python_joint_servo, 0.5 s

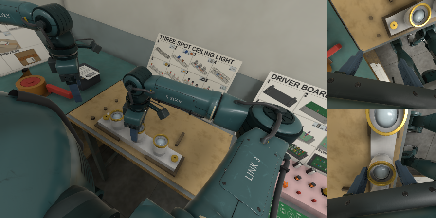R joints 90 17 -95 111 -92 86 -13, 354 -1 78, 0 0 -100, -96 -29 0, 60. L joints 112 63 -98 135 -75 91 -146, 314 219 171, 0 0 -100, -60 -80 0, 80. Torso joints 304. Base. Camera 87 -194 512, 66 28 -70, 49 -86 13
right.servo_j([1.574, 0.296, -1.654, 1.929, -1.598, 1.496, -0.230])
right.gripper.move(0.060)
left.servo_j([1.958, 1.100, -1.716, 2.350, -1.310, 1.592, -2.546])
left.gripper.move(0.080)
torso.move(0.304)
base.move(0.000, 0.000, 0.000)

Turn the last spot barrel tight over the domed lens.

right.servo_j([1.579, 0.296, -1.663, 1.932, -1.600, 1.486, -0.922])
right.gripper.move(0.020)
left.servo_j([1.955, 1.101, -1.717, 2.351, -1.314, 1.589, -2.546])
torso.move(0.305)
